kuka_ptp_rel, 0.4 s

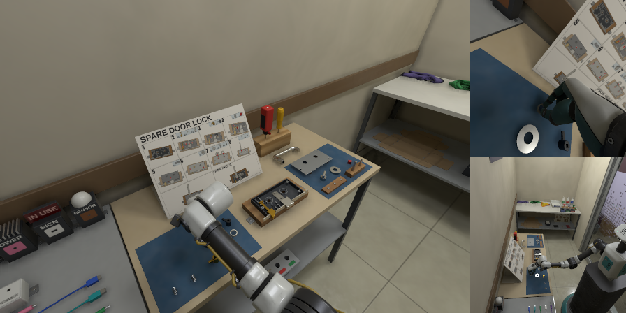R joints 37 9 68 0 -67 11, 631 -333 830, 0 0 -100, 97 -25 0, 0, tips 15 38 125, 16 56 126, 6 44 65, -10 41 58, -21 41 52. Torso joints 338. Base. Camera 234 -66 1452, 52 -59 -61, -76 -65 -3

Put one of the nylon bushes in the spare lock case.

PTP_REL {A1 -0.67, A2 5.06, A3 8.74, A4 5.21, A5 -8.13, A6 -0.94}
SET_thumb({thumb_x 0.0, thumb_y -1.0, thumb_z 0.0})
SET_index({index_x -0.3, index_y 0.9, index_z 1.0})
SET_middle({middle_x 0.1, middle_y 0.1, middle_z 1.5})
SET_ring({ring_x -0.1, ring_y 0.3, ring_z 0.9})
SET_little({little_x -0.3, little_y -1.3, little_z 2.1})
